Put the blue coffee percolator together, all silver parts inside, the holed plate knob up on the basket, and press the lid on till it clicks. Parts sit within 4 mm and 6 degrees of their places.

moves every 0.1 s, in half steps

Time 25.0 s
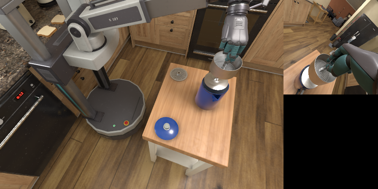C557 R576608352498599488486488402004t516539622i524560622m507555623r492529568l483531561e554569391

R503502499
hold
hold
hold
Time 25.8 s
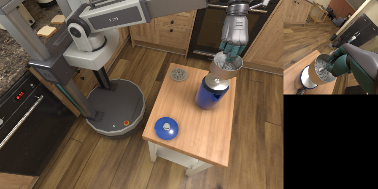C557 R576608352498599488486488402004t516539622i524560622m507555623r492529568l483531561e554569391

R499500497
hold
hold
R499500497
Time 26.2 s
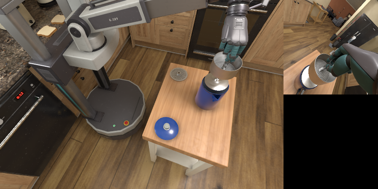C557 R576608352498599488486488402004t516539622i524560622m507555623r492529568l483531561e554569391

R500504496
R501512494
R501520494
R498534495
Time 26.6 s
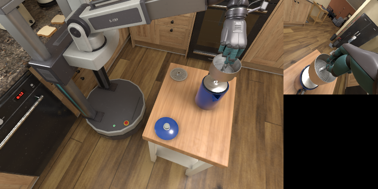C557 R576611351498599488486488402004t516539622i524560622m507555623r492529568l483531561e554571391

R499548497
R501562498
R501572498
R500576500
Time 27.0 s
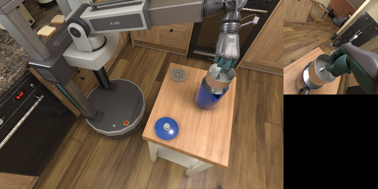C557 R576625351498599488486487402004t516539622i524560622m507555623r492529568l483531561e553582391

R500578500
R500578500
R500576500
R501568498
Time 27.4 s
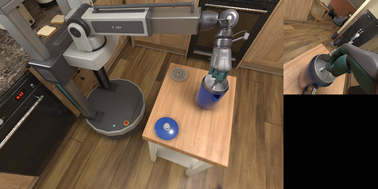C557 R576641351498599488486487402004t516539622i524560622m507555623r492529568l483531561e553596391

R501558498t499504499m499494497
R500542500
R500528500
R501514498
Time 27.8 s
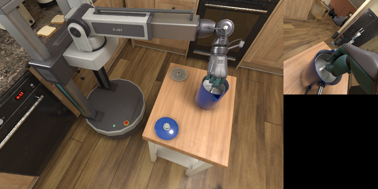C557 R576650351498599488486487402004t516539622i524560622m506555623r492529568l483531561e553604391

R501506498t499504499m500496499r500500499l501500501
Rr500501500
Rl501500502
Rm500495498r500500501
hold
R501502498t499503499m500497498
Rt500501500m500499500r500500499l501500500
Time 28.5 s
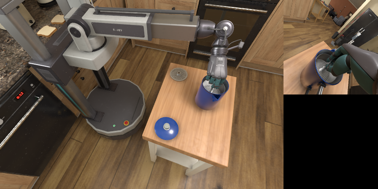C557 R576650351498599488486488402004t516539622i524560622m507555623r492530570l483531563e553605391

R501504498t500499500m500501500l500500499
R501502498i500501500
R501500498t500499500m500501500
R501498498t500499500i500502501m500501500
R500496500t500497500i500504501m500503500
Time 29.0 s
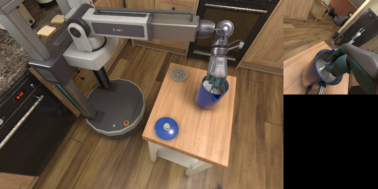C557 R576650351498599488486488402007t516537622i524561623m507557624r492530570l482531562e553605391

R500488500t500493500i500507501m499508500r500501502l500501502
R500476500t499490499i500511500m500511499r499500504
R498452499t499490499i500511500m500511499r499500505l500500502
R495436506503502499500i500506500r499500505l500500506
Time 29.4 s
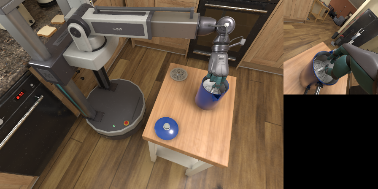C557 R576645352498599488486488402026t515528622i524571624m506567623r492530573l482532564e552600391

R477454534505502498500t500497500i500501499r500501504l500501507
R459488562507502499500i500497499r500501503
R449514580506502501500
R447524583504502500500i500498500
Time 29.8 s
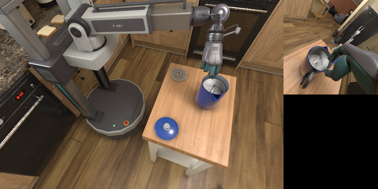C557 R568640363499600492484492402031t515525622i524571623m507570623r491531578l482532570e545595399

R449530584504502500500
R448532581506502501500
R448532581509502500500
R448534581
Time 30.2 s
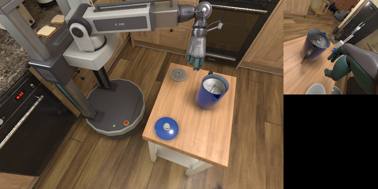C557 R557646381500600495483495402030t515525622i524570623m507570623r491531578l482532570e533600413

R450544578506502501500
R455556571506502501500
R463572558506502501500
R472582544504502500500
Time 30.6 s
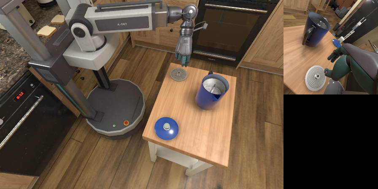C557 R547658396500600498482498402030t515525622i524570623m507570623r491531578l482532570e524608425

R483586527
R491578514
R497558505
R500536500502500501500
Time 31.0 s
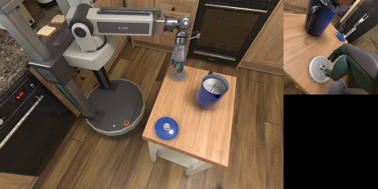C557 R545674400500600499481499402030t515525622i524570623m507570623r491531578l482532570e521621428

R499518497
hold
hold
hold
R504506497
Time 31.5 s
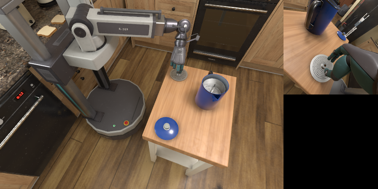C557 R544676400500600499481499402030t515525622i524570623m507570623r491531578l482532570e521623428

R504512497
R504524497
R502530496503502499500
R502528496
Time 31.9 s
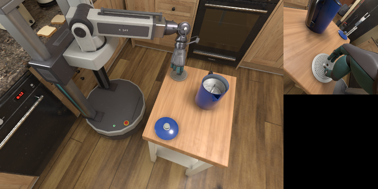C557 R545680400500600500481500402030t515525622i524570623m507570623r491531578l482532570e522626427

R501518498
R501508498
hold
hold
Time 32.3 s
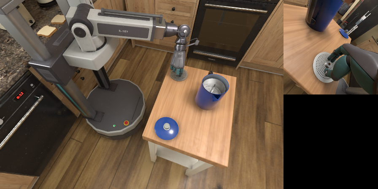C557 R545683400500600501480501402030t515525622i524570623m507570623r491531578l482532570e522628427

hold
Rt500503500i500495500m500497500
Rt500504500i500494500m500495500
Rt500504500i500494500
Rt500504500i500493499m500495500
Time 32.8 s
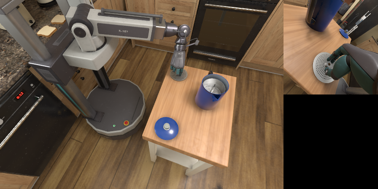C557 R545683400500600501480501402021t515529622i524564623m507566623r491531578l482532570e522628427

Rt500504500i500494499m500495500
Ri500495499
Rt500499500i500501500m500495500
Rm500495500
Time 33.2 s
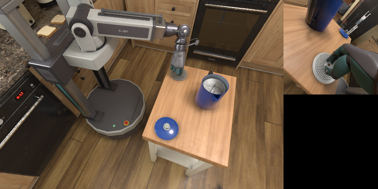C557 R545683400500600501480501402018t515529622i524562623m507561623r491531578l482532570e522628427

Rt500503499i499500500m500499500
Rt501509498i499497500m500499499r500500497l501500499
R503500499t501508498m500501499r500499496l501499497
R501496498t500506499m499499499r500499496l501499496
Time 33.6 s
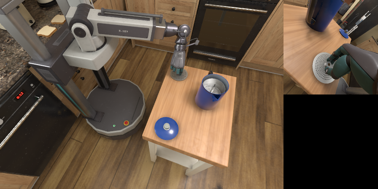C557 R545683400500600500480501402017t515531622i523563623m507562623r491531576l482532568e522628427

R501480498500498500500m499498499r500499496l501499496
R501460498500496500500m500497499r500499496l501500497
R501436498500492500500t501506498i500496499m500497499r500499496l501500497
R501416498500490500500r500499496
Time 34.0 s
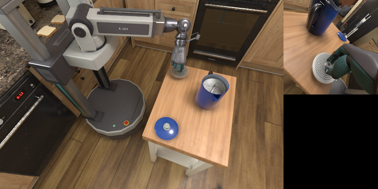C557 R545672400500600500484500401016t515531622i524562623m506561623r492530572l483531563e521622427

R503402495500486500500r500500496l501500498
R508398488500484500500t501507498m500497499
R516400476500484500500t501508498i499496499m500496499r500500496l501500498
R523406462500482500500i499495499r500499496l501500498
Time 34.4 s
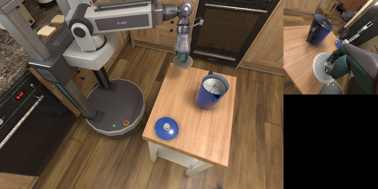C557 R547651397500600501495501400016t515531622i524562623m506561623r492529569l483531561e519605425

R533418445500480500500r500499496l501500498
R544436430500480500500r500500496
R550458418500482500500
R556476411498482499500
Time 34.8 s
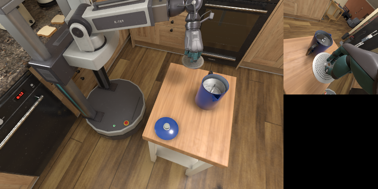C557 R556639382500600501509501400016t515531622i524562623m506561623r492529566l483531559e524593414

R557490408498484499500
R558500406498484499500
R558504406498486499500
R557504410498486499500
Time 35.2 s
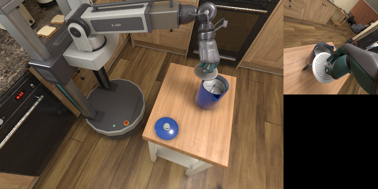C557 R568638363499600501520501402016t515531622i524562623m506561623r492529566l483531558e534592397

R549506421499488497500
R537508436499490497500
R524510458498494499500
R514508480
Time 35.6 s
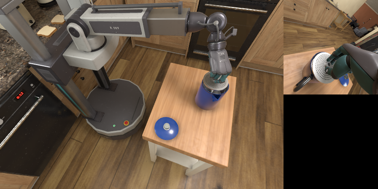C557 R575640352500600501527501404016t515531622i524562623m506561623r492529566l483531558e540593385

R503506493t501507498i499496499m500497498r499500498
Rt500505499m500498499r499500499
Rr499500500l500500502
Ri500497499
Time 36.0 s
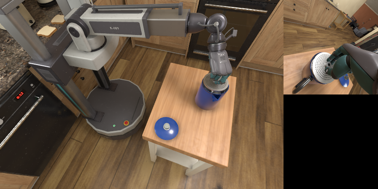C557 R575640352500600500526500404016t514530622i523562623m506561623r492529566l483531559e541593385

Rt501506498r500501501l501500503
R502502496
R503506495502500501500
R503508493504500502500
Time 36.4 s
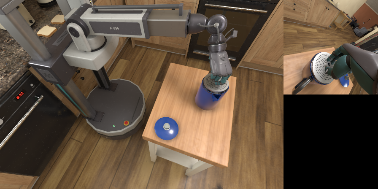C557 R576641351499600501526501404016t515531622i524562622m506561623r492530568l483531560e541594384

R503510495
R503510495503500499500
R502510496
R501512498
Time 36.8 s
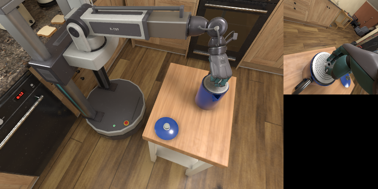C557 R576643351500600503526503404016t515531622i524562622m506561623r492530568l483531560e541595383

R500512500
R499512497
R499512497
R501512498
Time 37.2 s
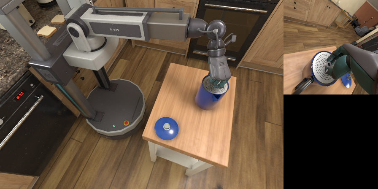C557 R576646351500600503526503404016t515531622i524562622m506561623r492530568l483531560e541597383

R500512500
R501512498
R501512498
R501510498
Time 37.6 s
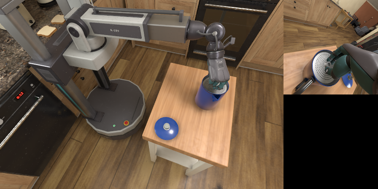C557 R576649351500600503526503404016t515531622i524562622m506561623r492530568l483531560e541600383

R500510500
R501508498
hold
hold
hold
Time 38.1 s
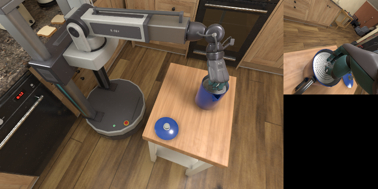C557 R576650351500600503526502404016t515531622i524562622m506561623r492530568l483531561e541601383

R500502500t501503499i499498500m500499499l500500501
Rt500499500i500499500m500499500r500500501l500500501
Ri500501500m500501500r501500500l501500500
R501500498r500500499l501500500
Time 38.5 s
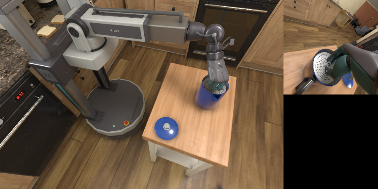C557 R576650351500600503526502404018t515529622i524563623m506561623r493530569l483531561e541601383

Rt500499500i500502500m500502500r500500499
R501496498i500502500m500502500
R501488498t500495500i500505500m500506500r499500500l500500501
R501474498500498500500t500492500i500509500m500510500r499500503l500501505
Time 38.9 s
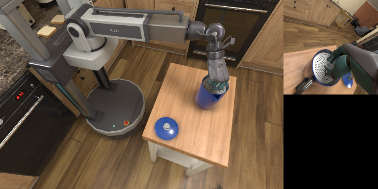C557 R576648351500600503527503404024t515527622i524567623m506566623r492530569l483531561e541600383

R499452497503496495500i500509500m500510500r499501505l499501506
R492436494506494487500m500507500r499502505
R468456478509492480500r500501503l500501504
R441492461513490473500r500501503
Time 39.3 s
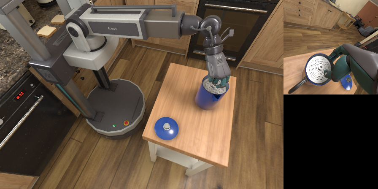C557 R572638348510599508532504405038t515521622i524574623m507574623r491531575l482532567e534592380

R422520450514488471500l500501502
R416534444514486471500r500500502l500501502
R414540443512486470500l500501502
R414542443513488468500r500500501
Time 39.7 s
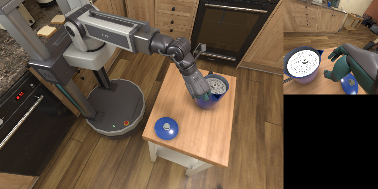C557 R555645337530593520543505410039t515521622i524574623m506574623r492531577l482533569e508599367

R414542443514488471500r500500501l500500501
R415542442514488471500
R415544442514488471500l500500501
R415544442514488471500l500500502
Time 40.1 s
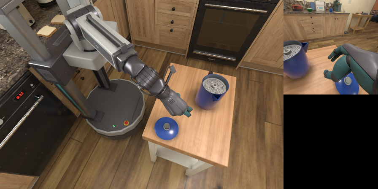C557 R537654325547582532552504415039t515521622i524574623m506574623r492531578l482533570e483611352

R417544442514488471500
R419544446512488470500
R429548453509490476500
R447552463509492482500
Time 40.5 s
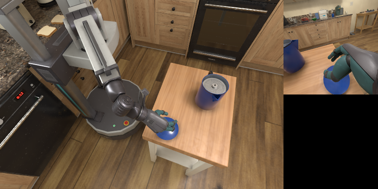C557 R521663315559569543559500419039t515521622i524574623m506574623r492532578l481532571e464626338

R473546478505494489500l501500500
R491534491
R500518500
hold
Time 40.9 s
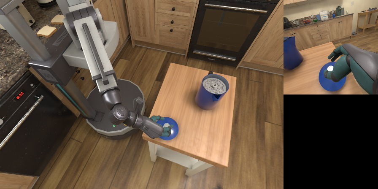C557 R518669313560566545560500420039t515521622i524574623m506574623r492532578l482532570e459634333

hold
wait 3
R504500500
hold
hold
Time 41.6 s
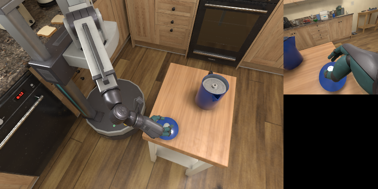C557 R519669313560566545560500420039t515521622i524574623m506574623r492532578l482532570e460633333

hold
R502508501
R503520499502500501500
R503534499
R501542498
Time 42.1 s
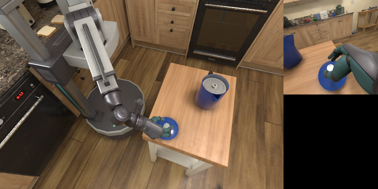C557 R519673313560566546561500420039t515521622i524574623m506574623r492532578l482532570e460636333

R500536500
R503524499
R502512501
R502504501
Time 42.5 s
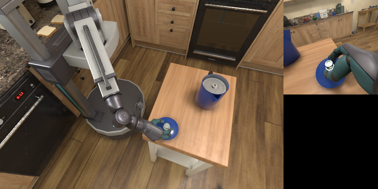C557 R519679313560566546560501420039t515521622i524574623m506574623r492532578l482532570e460641333

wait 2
Rt500504500i500498500m500497500
Rt500505500i500497500m500495500
Rt500505500i500497500
Rt500504500i500497500m500495500
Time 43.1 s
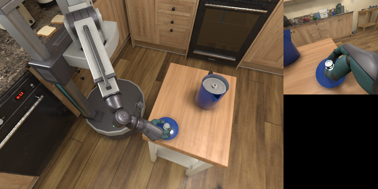C557 R519679313560566546560501420031t515525622i524572623m506570623r492532578l482532570e460641333

Rt500504500i500497500m500495500
Rt500504500i500497500m500495500
Rt500504500i500497500m500501500
Rt500499500i500497500
hold
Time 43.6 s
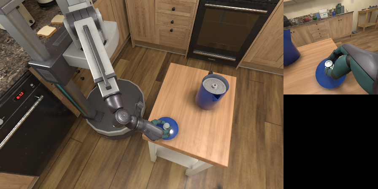C557 R519679313560566546560501420026t515528622i524567623m507569623r492532578l482532570e460641333

Ri500497501
Ri500497500
Ri500495500
Rt500502500i499498500m500499500
